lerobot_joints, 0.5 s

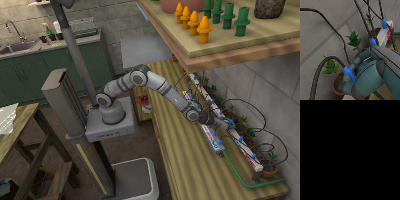R joints 24 52 -6 83 -22 -23 106, 672 -261 118, 87 32 -37, 27 -95 -17, 2, tips 16 28 90, 16 48 91, 6 37 53. Torso joints 573. Base. Camera 238 -866 814, 5 80 -60, 98 -16 -13
{"j1.pos": 23.8, "j2.pos": 51.8, "j3.pos": -5.8, "j4.pos": 83.3, "j5.pos": -22.3, "j6.pos": -23.2, "j7.pos": 106.5, "grip.pos": 2, "thumb_x.pos": 15.9, "thumb_y.pos": 28.1, "thumb_z.pos": 89.8, "index_x.pos": 15.6, "index_y.pos": 47.6, "index_z.pos": 91.4, "middle_x.pos": 5.5, "middle_y.pos": 37.3, "middle_z.pos": 53.0, "t1.pos": 573.3, "forward.pos": 0.0, "left.pos": 0.0, "turn_left.pos": 0.0}

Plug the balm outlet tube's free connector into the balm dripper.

{"j1.pos": 23.9, "j2.pos": 52.6, "j3.pos": -6.1, "j4.pos": 84.0, "j5.pos": -21.7, "j6.pos": -24.8, "j7.pos": 105.9, "grip.pos": 0, "thumb_x.pos": 18.4, "thumb_y.pos": 46.4, "thumb_z.pos": 79.6, "index_x.pos": 19.6, "index_y.pos": 29.4, "index_z.pos": 77.4, "middle_x.pos": 5.5, "middle_y.pos": 37.3, "middle_z.pos": 52.9, "t1.pos": 573.2, "forward.pos": -0.2, "left.pos": -0.1, "turn_left.pos": 0.0}
